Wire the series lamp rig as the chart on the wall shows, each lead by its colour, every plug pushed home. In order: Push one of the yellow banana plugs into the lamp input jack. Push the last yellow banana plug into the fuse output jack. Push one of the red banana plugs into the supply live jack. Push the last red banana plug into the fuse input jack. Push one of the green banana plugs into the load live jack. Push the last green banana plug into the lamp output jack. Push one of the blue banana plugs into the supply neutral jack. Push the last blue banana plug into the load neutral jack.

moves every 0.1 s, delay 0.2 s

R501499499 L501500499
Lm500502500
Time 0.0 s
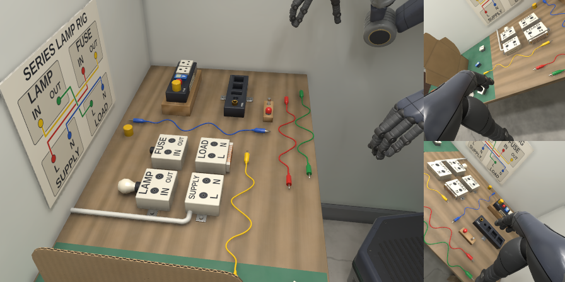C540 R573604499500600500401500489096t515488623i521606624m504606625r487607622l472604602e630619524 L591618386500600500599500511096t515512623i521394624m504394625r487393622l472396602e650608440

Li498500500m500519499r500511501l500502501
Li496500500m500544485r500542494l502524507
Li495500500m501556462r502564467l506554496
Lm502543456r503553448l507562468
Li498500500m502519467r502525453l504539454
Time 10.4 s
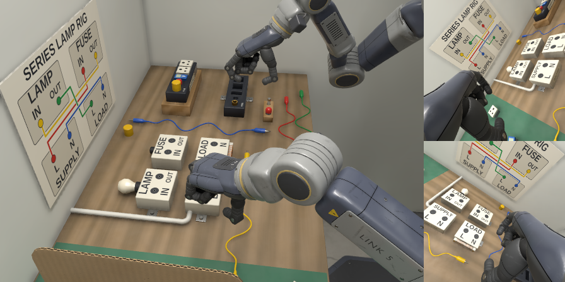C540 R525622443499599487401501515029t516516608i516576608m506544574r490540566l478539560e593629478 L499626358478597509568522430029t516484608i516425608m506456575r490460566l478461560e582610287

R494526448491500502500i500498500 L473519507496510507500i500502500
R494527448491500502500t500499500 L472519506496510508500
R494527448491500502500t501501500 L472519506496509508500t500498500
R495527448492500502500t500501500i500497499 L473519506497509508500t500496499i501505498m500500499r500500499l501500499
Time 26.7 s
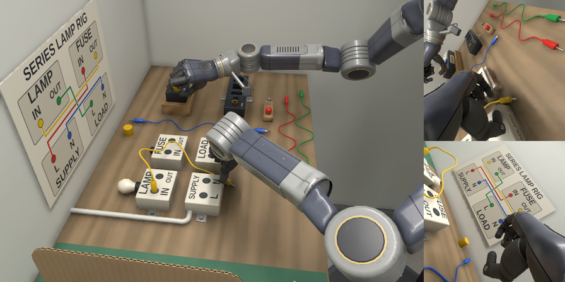C540 R475648480426567504442439446015t517526606i517568608m506543575r490540566l479539559e604627488 L509663414480598504476500403015t517474607i517432608m506456575r490460566l479461560e552610322

R502498499 L520511501504496517500
L511520504504495521500e523521489
L500524507505496521500
L491524507504497519500
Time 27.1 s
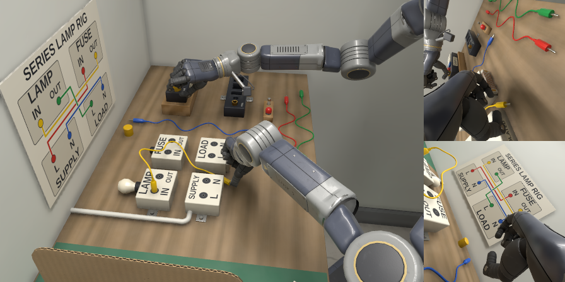C540 R475648480426567504442439446015t517526606i517568608m506543575r490540566l479539559e604627488 L515666415461592507481500402015t517474607i517432608m506456575r490460566l479461560e558615316

L488520504502498511500
L490513501
L494506500500500501500
hold
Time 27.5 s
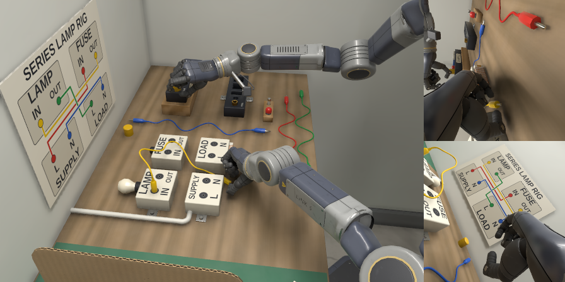C540 R475648480426567504442439446015t517526606i517568608m506543575r490540566l479539559e604627488 L510675417442581509485501401015t517474607i517432608m506456575r490460566l479461560e566623317

hold
Li500498500
Lt500496500i500503501
L499499500t500495500i500504501
hold
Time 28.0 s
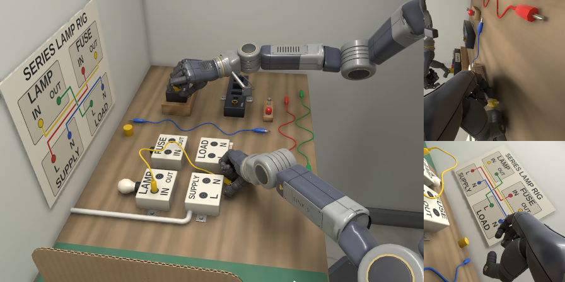C540 R475648480426567504442439446015t517526606i517568608m506543575r490540566l479539559e604627488 L510676417442581510484501401015t517474607i517433607m506456574r490460566l479461560e566623318

Lt501497500i501506500
Li501506500
Lt500498499i501506499
Lt500498500i500501499
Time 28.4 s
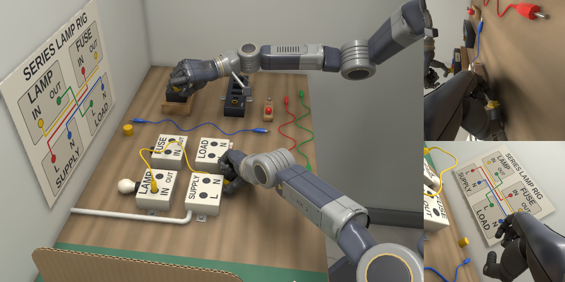C540 R475648480426567504442439446015t517526606i517568608m506543575r490540566l479539559e604627488 L509676417442581510485501401007t518469607i518438609m506457574r490460566l479461560e565623318

Lt500497500
L500500499t500499499i501504498l500500499
Lt501495497i502509496m500500498r500499498l501500498
Lt501490494i503514493m500500497r500500497l501500497
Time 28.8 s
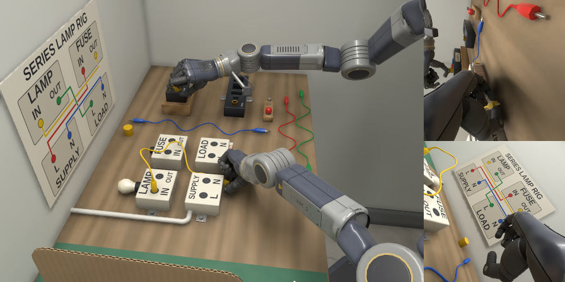C540 R475648480426567504442439446015t517526606i517568608m506543575r490540566l479539559e604627488 L509676418442581509485501401004t518467607i518439608m506457574r490460566l479461560e565623318

Lt501488494i502515492m500500497r500500497
L500500498t501488494i501515492m500500497r500500497l501500497
L501501498t501488494m500500497r500500497
Lt503487493m500500497l501499498
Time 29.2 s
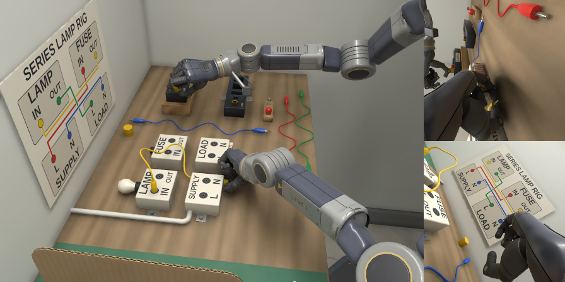C540 R475648480426567504442439446015t517526606i517568608m506543575r490540566l479539559e604627488 L509675418442581510485501401000t517465606i525443608m506457571r490460562l479461557e565623318

L500500500t501495498i499504499m500500497r500500497l500500498
L499499501t500502503i498499503m500500506r500500505l500500504
Lt500500503
Lt500498502
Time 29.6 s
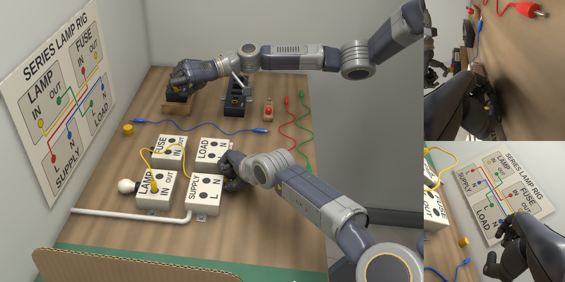C540 R475648480426567504442439446015t517526606i517568608m506543575r490540566l479539559e604627488 L509676418442581509485500401000t517460604i521450605m506457567r490460560l479461554e565623318

L501500499t500496501l500500502
Lt501496498i501505498m500499500r500499500l500500499
L501499500t502491494i502510494m500500497r500499498l500500498
Lt502487491i503514491r500500497l501500497
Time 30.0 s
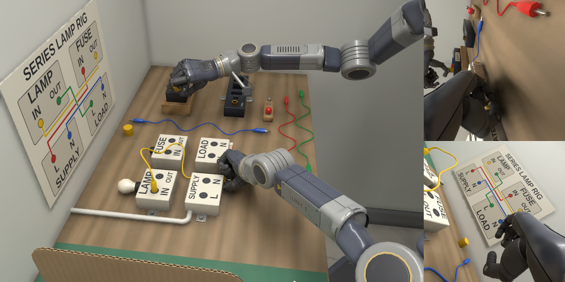C540 R475648480426567504442439446015t517526606i517568608m506543575r490540566l479539559e604627488 L509676418442581510485501401000t517458607i519448608m506457574r490460565l479461559e565623318

Lm500500497r500500497
Lm500500497r500500497l501499497
Li503512491m500500497r500500497
Lt502487492i502512492l500500498
Lt501494495i501505495m500500501r500500501l501500501
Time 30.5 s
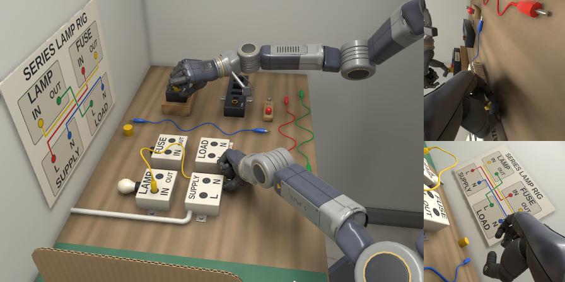C540 R475648480426567504442439446015t517526606i517568608m506543575r490540566l479539559e604627488 L509676418442581509485500401000t517459606i519449608m506457570r490460562l479461556e565623318

Lt500504499i499494499m500500504r500499503l501501502
Lt500510501i498488500m500500505r500500504l500501503
Lt500510502m500499505
Lt500507501m500500502r499500502l500500502
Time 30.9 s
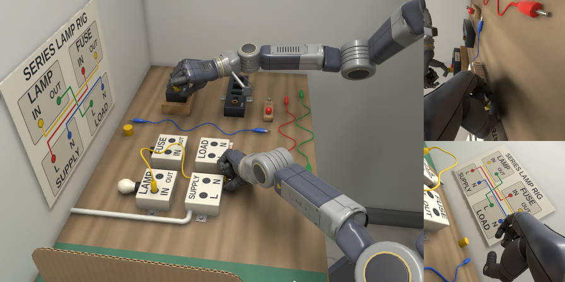C540 R475648480426567504442439446015t517526606i517568608m506543575r490540566l479539559e604627488 L509676418442581509485500401000t517459605i519448607m507457570r490460561l480461556e565623318

Lm500499502r500500502
Li499497501r500500502l500500502
hold
Ll500500501
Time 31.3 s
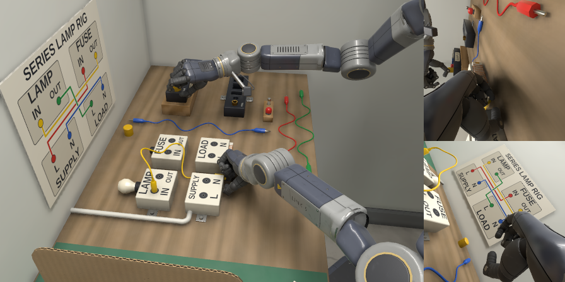C540 R475648480426567504442439446015t517526606i517568608m506543575r490540566l479539559e604627488 L509676418442581509485500401006t517469607i518439607m507457574r490460565l479461558e565623318

hold
Lm499500500
Li499497501r499500501
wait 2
L502499499r500500501
L503499499
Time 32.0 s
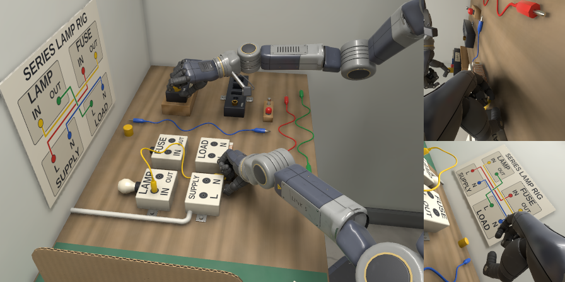C540 R475648480426567504442439446015t517526606i517568608m506543575r490540566l479539559e604627488 L509676417442581510484500401007t517469607i518438608m506457574r490460566l479461560e565623318

L504500498500500500500i500498500
L505500498i500501500
L506499498i500502499
L506499498
